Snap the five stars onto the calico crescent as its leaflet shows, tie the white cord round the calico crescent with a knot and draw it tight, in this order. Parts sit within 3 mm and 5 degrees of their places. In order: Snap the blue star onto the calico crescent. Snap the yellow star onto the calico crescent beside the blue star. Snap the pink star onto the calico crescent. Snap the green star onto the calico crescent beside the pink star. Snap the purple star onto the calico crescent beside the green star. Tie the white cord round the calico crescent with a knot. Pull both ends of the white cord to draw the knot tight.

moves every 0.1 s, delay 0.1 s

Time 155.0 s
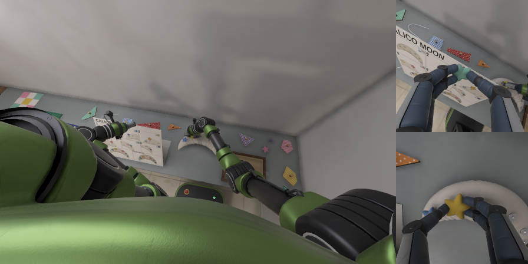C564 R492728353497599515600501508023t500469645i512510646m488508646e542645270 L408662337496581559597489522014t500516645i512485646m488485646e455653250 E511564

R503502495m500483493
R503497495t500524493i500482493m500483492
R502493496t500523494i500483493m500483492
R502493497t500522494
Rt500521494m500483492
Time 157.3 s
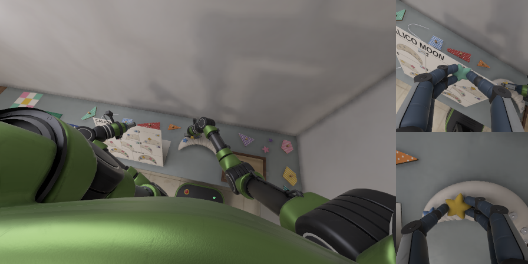C565 R493728351499599515600500508030t500466645i512514647m488512647e542645269 L408662336496581559597489522014t500516645i512485646m488485646e455653249 E511564

Rt500495501i500523499m500526499
Rt500501501i500519499m500523499
Rt500504500i500512499m500516498
Rt500504500i500499500m500510499
Rt500505500i500493501m500505500
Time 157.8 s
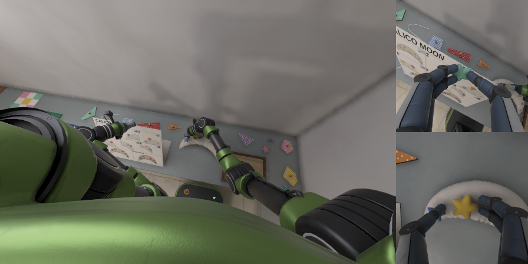C565 R493728351499599514600500508060t500462646i512539645m488539645e542645269 L408662336496581559597489522014t500516645i512485646m488485646e455653249 E511564

Rt500505500i500492501m500500501
Rt500504500m500498502
Rm500495502
Rm500494502
Rt500501500m500492501
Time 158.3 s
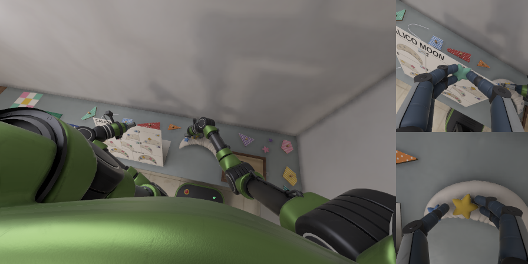C565 R493728351499599514600500508051t500468646i512531646m488540646e542645269 L408662336496581559597489522014t500516645i512485646m488485646e455653249 E511564

Rm500491501
Rm500490500
Rm500491500
Rm500492500
hold
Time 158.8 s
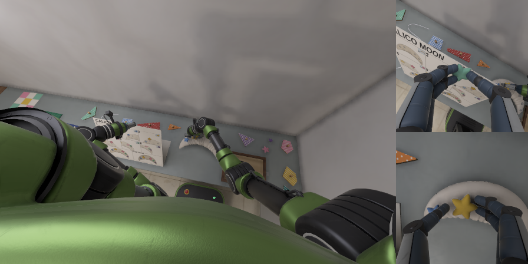C565 R493728351499599514600500508046t500468646i512531646m488531647e542645269 L408662336496581559597489522014t500516645i512485646m488485646e455653249 E511564

Rm500494500
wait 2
R502495499t500494500i500506500m500502500
R503487499m500503500
R504474499m500505500
R505463499m500505500
R511459497500502501500
